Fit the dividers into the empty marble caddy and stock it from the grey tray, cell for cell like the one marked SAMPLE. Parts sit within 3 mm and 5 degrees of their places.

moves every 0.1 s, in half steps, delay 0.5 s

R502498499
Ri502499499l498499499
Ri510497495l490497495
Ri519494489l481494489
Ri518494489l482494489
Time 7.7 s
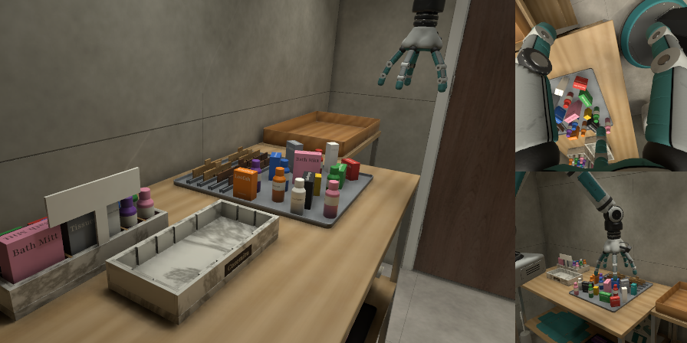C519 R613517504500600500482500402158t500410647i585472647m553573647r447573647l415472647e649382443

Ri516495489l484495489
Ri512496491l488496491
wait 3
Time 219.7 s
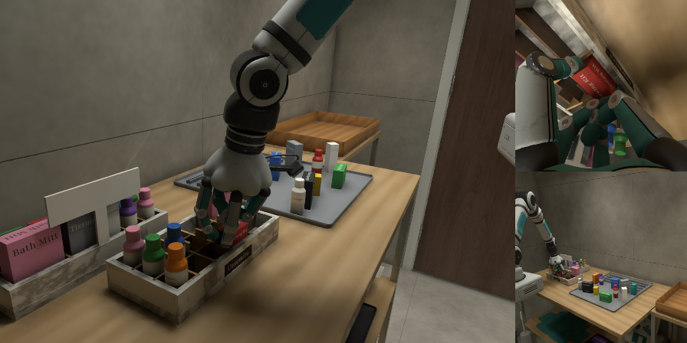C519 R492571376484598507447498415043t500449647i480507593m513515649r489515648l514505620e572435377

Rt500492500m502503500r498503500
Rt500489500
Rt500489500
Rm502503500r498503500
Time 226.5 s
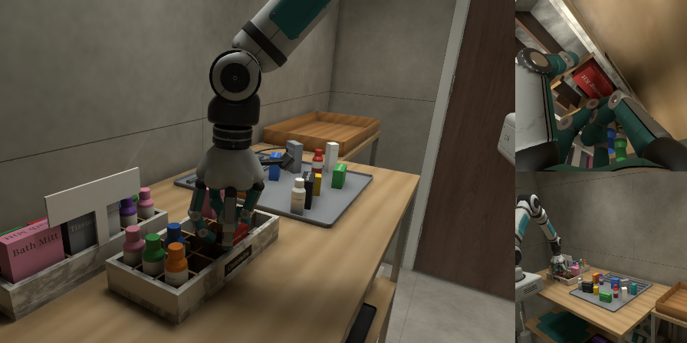C519 R492571377497600500450498414059t500443646i480507593m516523647r484523647l514505620e569439380

R526452537500512500500m500499499
R545468567499520498500
R561486592499530498500
R570498605500536500500
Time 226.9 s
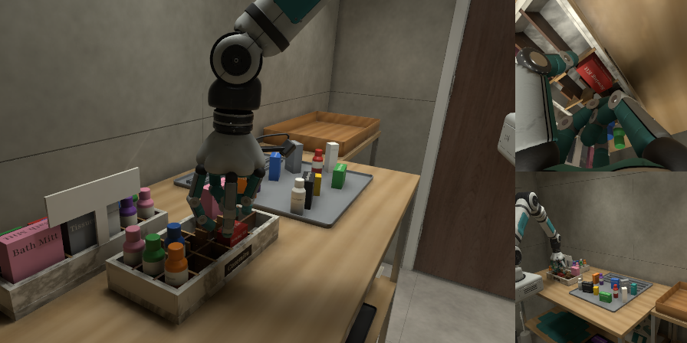C519 R492563377497600500450498414060t500443646i480507593m517524647r484523647l514505620e573435380

R572500607500538500500
R572500607499540498500
R572500607500542498500
R572500607500544498500
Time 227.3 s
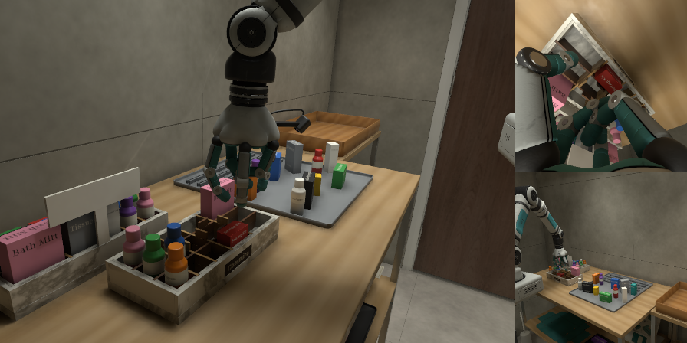C519 R501557391497600500437498422060t500443646i480507593m516523646r483523647l514505620e580428386

R572500607500544498500
R571500609500546498500
R572500607500546498500
R572500607500544498500
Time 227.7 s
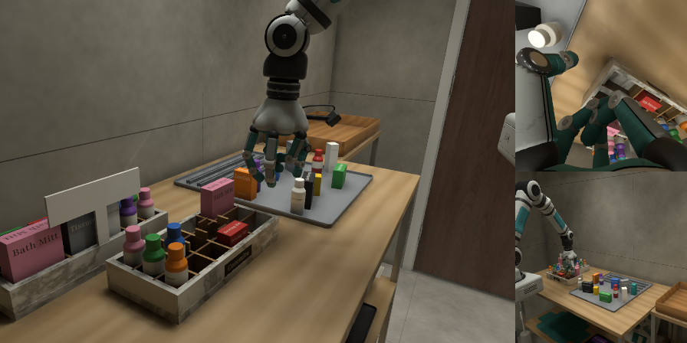C519 R516557414498600500416498445060t500443646i480507593m516523646r483523647l514505620e588423396

R572502607500544498500
R572502607500544498500
R572500607500542498500
R569500602502538499500
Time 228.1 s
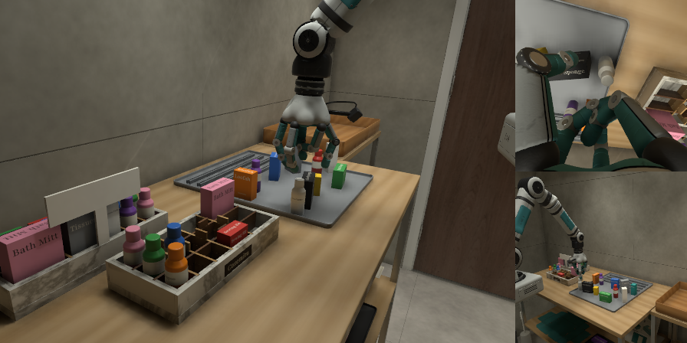C519 R532557437498600499403498477060t500443646i480507593m516523646r483523647l514505620e595421405

R562500596502532499500
R553500582502526499500
R547500568500520498500
R535500550500514500500l503501495
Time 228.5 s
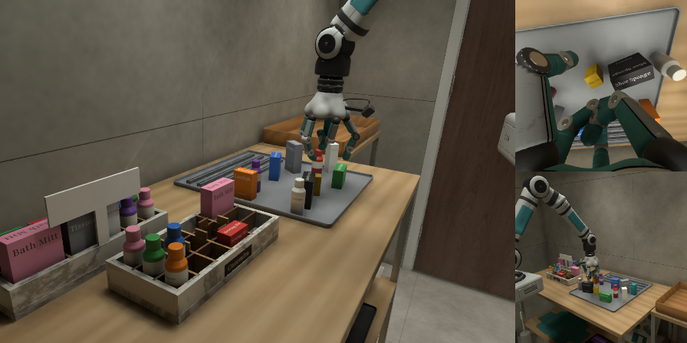C519 R547558461499600499400499510060t500443646i480507593m516523646r483523647l514505620e601422415

R524500535502510500500
R513498516502506499500
Rl504501494
R500498500
